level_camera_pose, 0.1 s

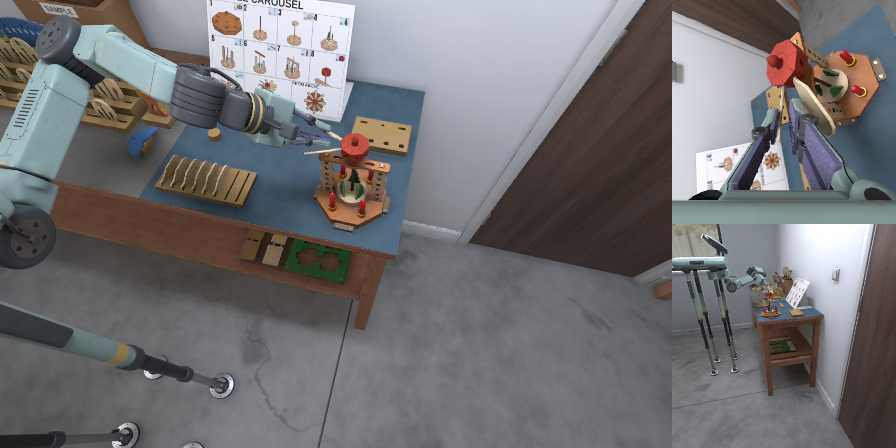R -31 486 498, 69 62 36, -35 73 -59, 14. Base. Camera 1541, 0 86 51, 100 0 0
R492622374569562536465573441014 B500500500

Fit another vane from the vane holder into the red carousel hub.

R492622371562562548476573436014
